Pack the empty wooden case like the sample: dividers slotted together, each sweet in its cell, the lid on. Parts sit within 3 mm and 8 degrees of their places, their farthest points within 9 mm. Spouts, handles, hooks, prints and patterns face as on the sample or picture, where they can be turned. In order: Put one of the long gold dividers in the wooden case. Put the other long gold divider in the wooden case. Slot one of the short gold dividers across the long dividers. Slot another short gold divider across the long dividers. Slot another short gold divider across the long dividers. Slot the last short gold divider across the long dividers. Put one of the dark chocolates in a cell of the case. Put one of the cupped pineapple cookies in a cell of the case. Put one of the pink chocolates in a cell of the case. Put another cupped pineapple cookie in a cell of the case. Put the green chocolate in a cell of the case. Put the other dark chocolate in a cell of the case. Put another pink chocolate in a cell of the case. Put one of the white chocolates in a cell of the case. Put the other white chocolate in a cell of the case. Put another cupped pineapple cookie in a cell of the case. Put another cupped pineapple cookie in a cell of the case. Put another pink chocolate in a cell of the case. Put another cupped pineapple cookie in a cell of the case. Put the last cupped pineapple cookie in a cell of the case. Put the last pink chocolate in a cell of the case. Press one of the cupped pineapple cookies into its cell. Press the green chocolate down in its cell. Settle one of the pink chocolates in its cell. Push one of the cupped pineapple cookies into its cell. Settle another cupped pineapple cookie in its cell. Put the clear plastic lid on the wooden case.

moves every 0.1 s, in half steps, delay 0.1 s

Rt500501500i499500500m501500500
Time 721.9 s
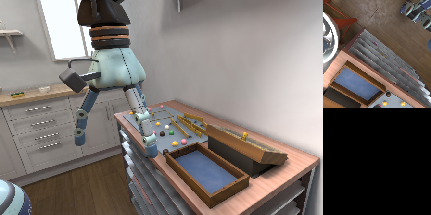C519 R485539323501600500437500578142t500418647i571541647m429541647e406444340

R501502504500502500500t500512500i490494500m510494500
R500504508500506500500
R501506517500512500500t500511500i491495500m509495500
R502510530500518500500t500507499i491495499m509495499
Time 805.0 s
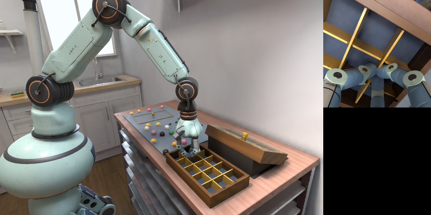C519 R524600392501600497455503589000t500491646i505504646m494505645e468472408

Rt500499500i501500500m499500500
Rt500497500i503501500m497501500
Rt500496500i503502500m497501500
hold
Ri502501500
Rt500501499m497501500
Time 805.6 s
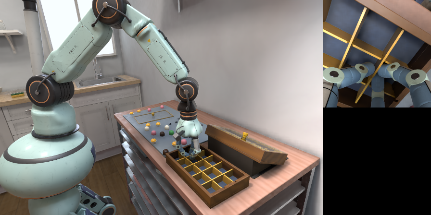C519 R524600392501600497455503589005t500487646i507506645m493506645e468472408

hold
Rt500501500i502501501m496501501
Ri503501501
Rm496501502
R500500502
R500492502i503501501m495501502
R500482500
R496470503500498500500i500500501m498501501
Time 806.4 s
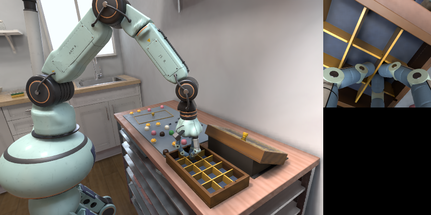C519 R524599393501600497455503589009t500487646i509507645m489507646e467471408

R487462508500496500500t500499500i502501500
R465464520502488500500i502501500
R445474534502482502500t500498500i503501500
R432486544502478502500t500498501i502500501
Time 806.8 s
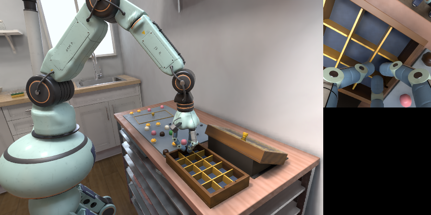C519 R520592395501600498451503587011t500487646i510507646m488507646e462466410

R426498547504474502500m499500501
R435512540504478502500i501500501
R450520532502484502500
R470522518502490502500
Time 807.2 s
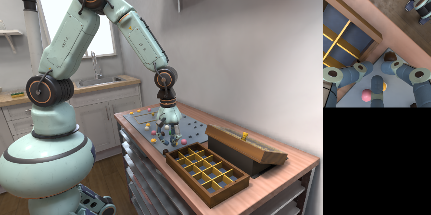C519 R505592404501600499437501578014t500485647i513507647m487508647e455459414

R487518508
R496512501
hold
hold
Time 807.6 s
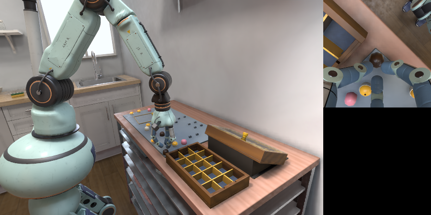C519 R501596407500600500434500575014t500485647i513508647m487508647e455460415

hold
R502502500500502500500t500492500i507504500m493504500
R502504500
R502508498
R500510498500502500500
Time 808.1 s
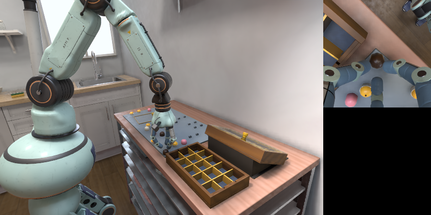C519 R501596407500600500434500575024t500479647i517510647m483510647e456460415

R500512500
R500514500
R500516500
R500516500
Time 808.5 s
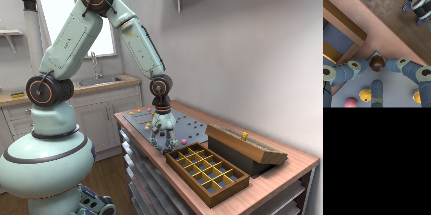C519 R502599407500600500435500576030t500477647i520512647m480511647e458462415

R500512500
R500508500
hold
hold
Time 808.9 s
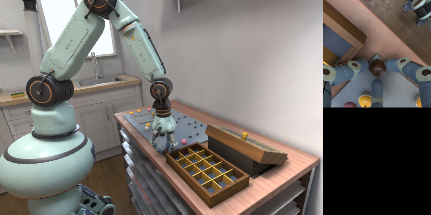C519 R502602407500600500435500576030t500477647i520512647m480511647e460463415

hold
Rt500505500i495497500m506497500
hold
Rt500505500
Rt500505500i495497500m506497499
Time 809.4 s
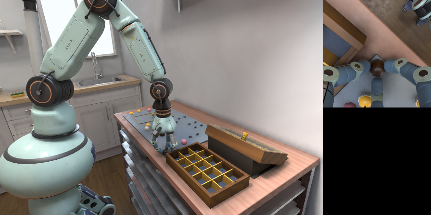C519 R502602407500600500435500576021t500482647i516509647m485509647e460463415

Rt500505500i495497499m506497499
Rt500501500i498499499m503498499
Rt500504497i494496496m506496496
R500502500t500506497i491495495m509494495
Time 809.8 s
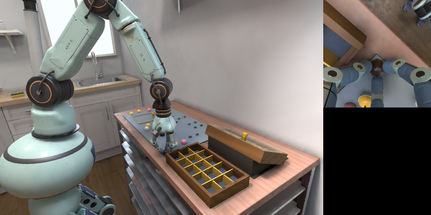C519 R502602407500600500435500576018t500483647i515509647m486508648e459463415

Rm508495495
Rt500506497i492496496
hold
hold
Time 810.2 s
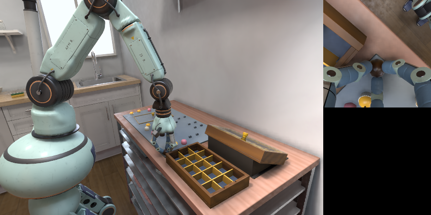C519 R502602407500600500435500576017t500483646i514508647m486508647e460463415

hold
hold
R500496500
R500486500
R500472498500502500500
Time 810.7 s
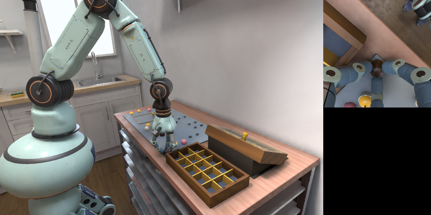C519 R502601407500600500435500576017t500483646i514508646m486508647e459463415

R505458493500504500500
R513456477500510500500
R523460461500518500500
R531474445500526500500
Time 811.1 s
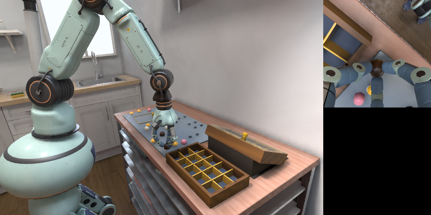C519 R504591402500600500441500581017t500483646i514508646m486508647e454459413

R538484434500532500500
R541494427500534500500
R541498427498536500500
R543500427498536500500
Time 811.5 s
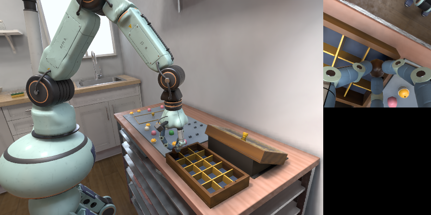C519 R513589386500600500464500593017t500483646i514508646m486508647e458462405

R543500427498534500500
R541502427500534500500
R539504430500534500500
R536506436498532500500
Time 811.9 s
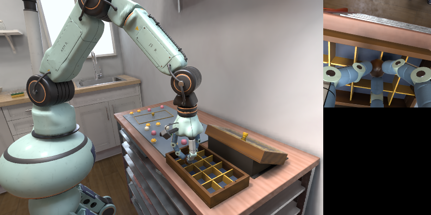C519 R521589372500600501486499599017t500483646i514508646m486508647e462467399

R531510447498526500500
R523512461498516500500
R513514475
R507512489500502498500
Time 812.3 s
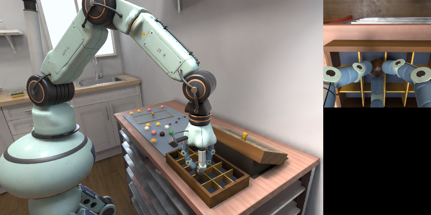C519 R527592362499600500503500600017t500483646i514508646m486508647e467474392

hold
hold
hold
R500512500
R502522500
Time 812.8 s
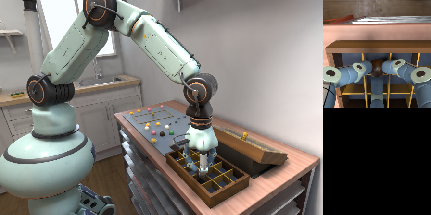C519 R528593361500600500503500600017t500483646i514508646m486508647e467476391

R502522500
R500518500
R500510500
hold
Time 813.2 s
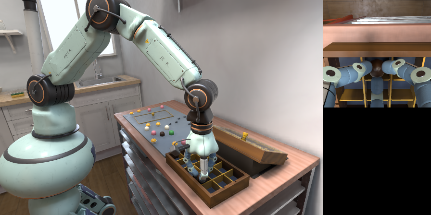C519 R528598361500600500503500600017t500483646i514508646m486508647e469478390

hold
Rt500504498i494497497m506497497
Rt500501499i498499499m502499499
Rt500499500i501501500m499501500
Rt500497500i503502500m497502500
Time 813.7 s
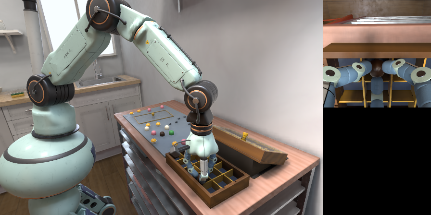C519 R528598361500600500503500600018t500483646i515508647m486508647e469478390

Rt500495500i504503500m496502500
Rt500494500i505503500m494504500
Rt500496500
Rt500497501m495503500
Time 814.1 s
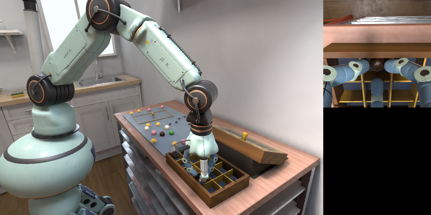C519 R528597361500600500503500600027t500478646i518511646m482511646e469478390

R500500500t500497501m495502501
R500492500i502501500m496502501
R500484502m496502501
R496476514500506500500t500500501m499501500
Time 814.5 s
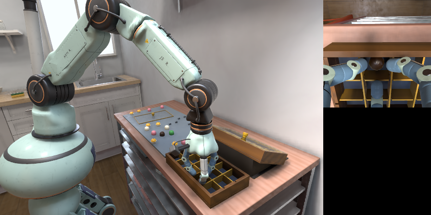C519 R528596361500600500503500600033t500475647i520512646m478512647e469478391

R492472531500512500500t500501500i499500500m501499500
R485476553500520500500i499500500m502499500
R481484572500528502500
R478492584500532502500
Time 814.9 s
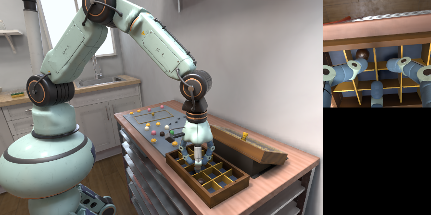C519 R526591369500600500515500599032t500476647i520512646m479512647e466473395

R475498592500534500500
R475500592500534500500
R475500592500536500500
R475500592500536500500
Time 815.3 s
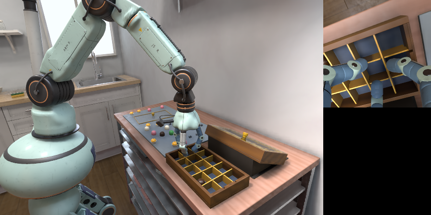C519 R520591389500600500540500592032t500476647i520512646m479512647e462466405

R475500592500534500500
R475502588502534500500
R475506586502534502500
R479512574500528500500
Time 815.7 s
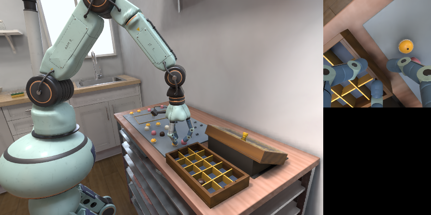C519 R514591412500600500565500576031t500476647i520512646m479512647e458462417

R485518557500520500500
R492520533
R496518516
R497510506
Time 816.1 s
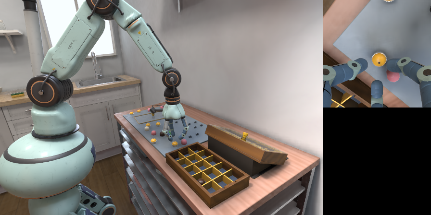C519 R512595420500600499572500570031t500476647i520512646m479512647e458463421

hold
hold
hold
R502508500500502500500
R502516500
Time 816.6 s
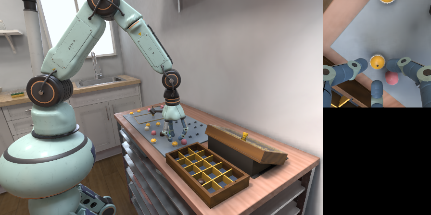C519 R511595421500600500572500570031t500476647i520512646m479512647e459463421

R500522500
R500524502
R500520502
R500514500
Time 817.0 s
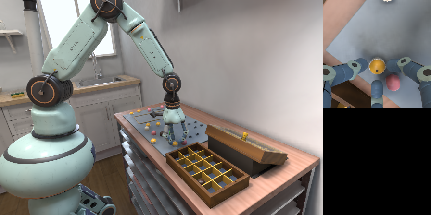C519 R512600421500600500572500569031t500476647i520512646m479512647e462466422

hold
hold
hold
Rt500505500i496497500m504498500
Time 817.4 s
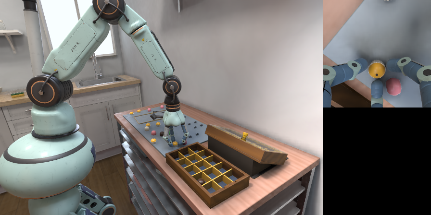C519 R512602421500600500572500569031t500476647i520512646m479512647e463467422

hold
Rt500505500m505498500
Rt500505500i496498500m505497500
Rt500505500i496498500m505497500
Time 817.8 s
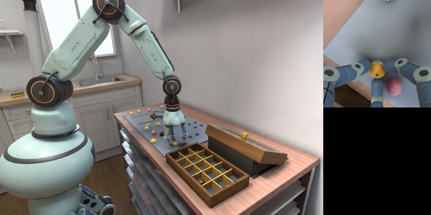C519 R512602421500600500572500569022t500481647i517510646m483510647e463467422

Rt500501500i496498500m501499500
Rt500503498i497498498m504497497
Rt500506496i493495495m508495495
Ri494496496
Rt500505498i495497497m506497497
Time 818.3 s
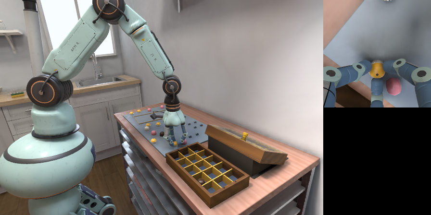C519 R512602421500600500572500569019t500483646i515508646m485509646e463467422

hold
hold
Rm505497498
hold
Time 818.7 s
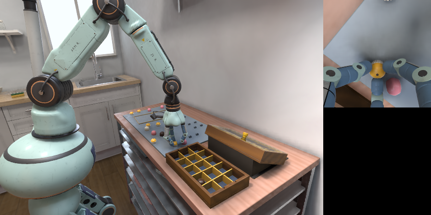C519 R512602421500600500572500569019t500483646i515509646m485509646e463467422

R500496500
R500488500
R502474498
R505460493
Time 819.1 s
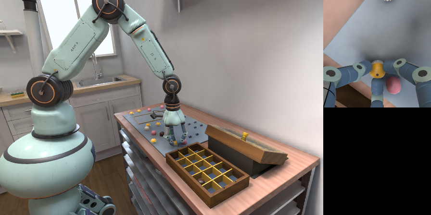C519 R512600421500600500572500569019t500483646i515509646m485509646e462466422

R515456478
R529460459
R544472441
R551486428
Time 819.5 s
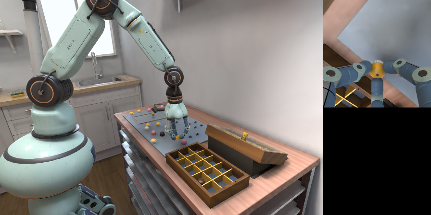C519 R515592416500600500572500569019t500483646i515509646m485509646e459463419

R556494420
R558498419500502500500
R558500419
R559502415
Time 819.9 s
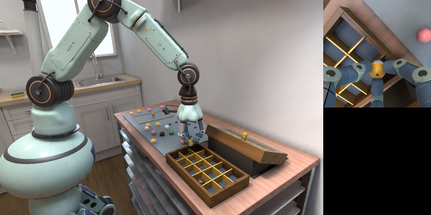C519 R527589399500600500573500569019t500483646i515509646m485509646e464468411

R559502417t500505498i493497498m507496497
R558500419t500506497i493496497m508495496
R558500419i492496496
R556504420
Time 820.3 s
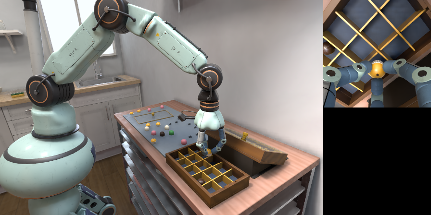C519 R540589380499600500573500568019t500483646i515509646m485509646e472478401

R549508427
R542510441
R529512457
R517516476
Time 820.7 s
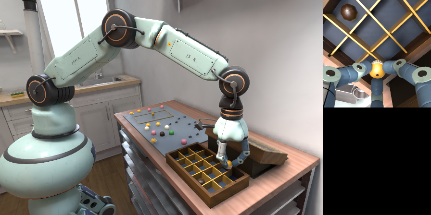C519 R552591364499600500573500568018t500483646i515509646m485509646e479493390

R507512489
hold
hold
hold
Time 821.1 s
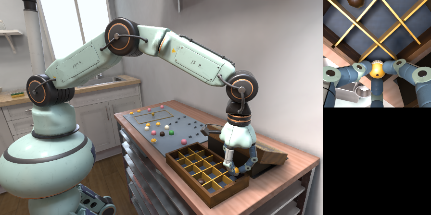C519 R554593361500600500573500568018t500483646i515509646m485509646e479495390

R500510500
R498518500
R498518500
R500512500
